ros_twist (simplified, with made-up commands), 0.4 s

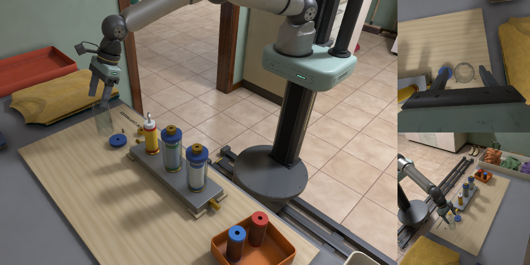R 825 -206 149, 42 -4 -91, -7 -100 0, 72. Base. Camera 1173 619 688, -54 -56 -63, -73 69 1

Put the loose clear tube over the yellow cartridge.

twist: {linear: {x: -0.002, y: 0.001, z: -0.065}, angular: {x: 0.00, y: 0.00, z: 0.00}}
gripper: {position: 0.072}
cmd_vel: {linear: {x: 0.000, y: 0.000}, angular: {z: 0.000}}
